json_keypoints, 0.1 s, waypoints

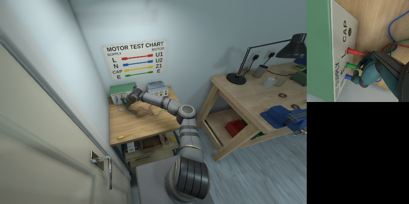R 643 223 64, 61 77 -22, -9 -20 -97, 1, tips 14 30 90, 15 50 90, 5 36 62. Base. Head -14 48. Camera 13 139 694, 65 -17 -74, -25 -97 0
{"arm": {"points": [570.9, 131.1, 89.4, 644.4, 225.2, 73.7, 642.6, 220.9, 53.3], "thumb": [14.3, 29.7, 90.4], "index": [15.3, 50.0, 90.1], "middle": [4.7, 36.5, 61.6]}, "base": [0.0, 0.0, 0.000], "head": [-0.252, 0.831]}

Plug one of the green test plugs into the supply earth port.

{"arm": {"points": [575.4, 129.6, 85.4, 649.2, 223.5, 70.3, 647.8, 219.3, 50.7], "thumb": [14.3, 32.7, 90.4], "index": [15.5, 45.6, 91.8], "middle": [4.7, 36.9, 62.1]}, "base": [0.7, 0.0, -0.001], "head": [-0.245, 0.830]}
